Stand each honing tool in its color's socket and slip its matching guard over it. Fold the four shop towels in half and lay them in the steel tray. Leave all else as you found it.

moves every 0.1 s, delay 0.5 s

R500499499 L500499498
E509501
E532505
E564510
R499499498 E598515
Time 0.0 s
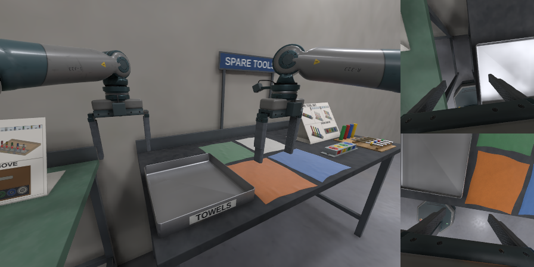C516 R560549358500600500589500546128e626501308 L441550366500600500589500546128e416499285 E473516

L499499499 E625519
E641522
E643522
E632521
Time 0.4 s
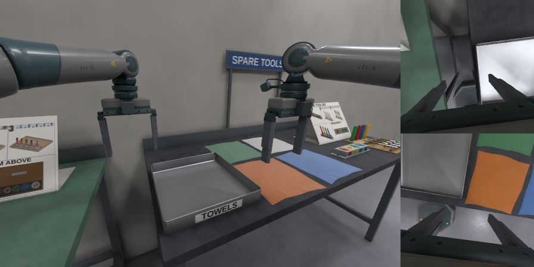C517 R568549354500600500592500540128e631501300 L450550369500600500592500539128e420498291 E477517

E609517
E575512
hold
hold
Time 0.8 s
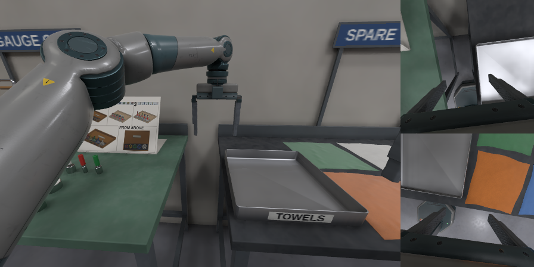C522 R622548305500600500599500489128e649499227 L527548377500600500599500489128e462497324 E507522

hold
hold
hold
hold
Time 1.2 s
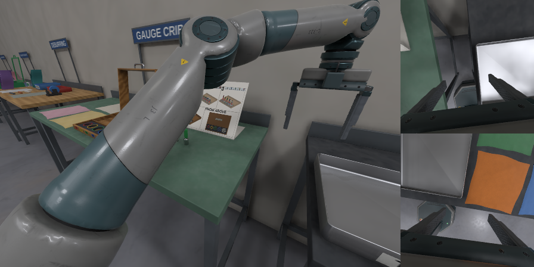C526 R643546246500600500585500447128e634497164 L589547352500600500585500447128e507495332 E532526

hold
E494499
E477499
E450499
E419499
E390498
E365498
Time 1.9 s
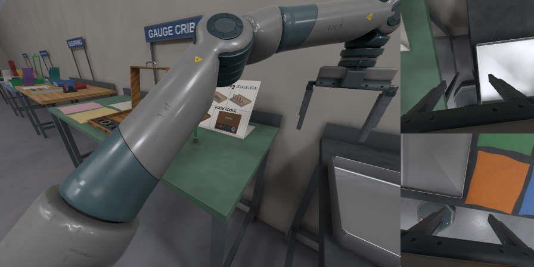C526 R643546241500600500583500444128e631497159 L593547349500600500583500444128e511495332 E534526

E347497
E336497
E333497
E338497
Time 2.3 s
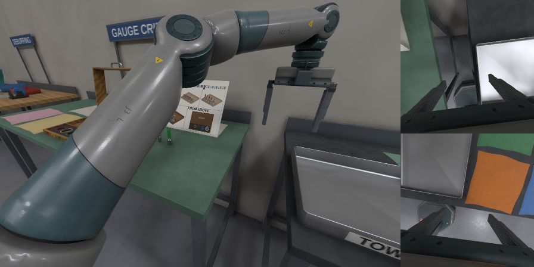C526 R637546272500600500593500464128e644497189 L564547366500600500593500463128e488495331 E522526

E350497
E370498
E396498
E427499
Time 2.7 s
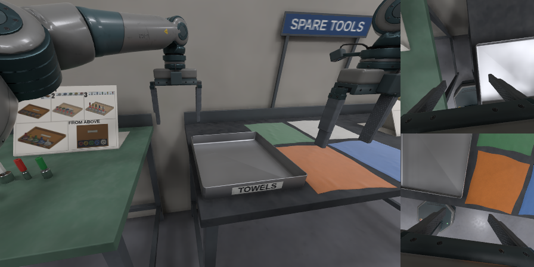C525 R584546345500600500596500527128e639498283 L469547376500600500596500527128e429496302 E484525

hold
hold
hold
hold
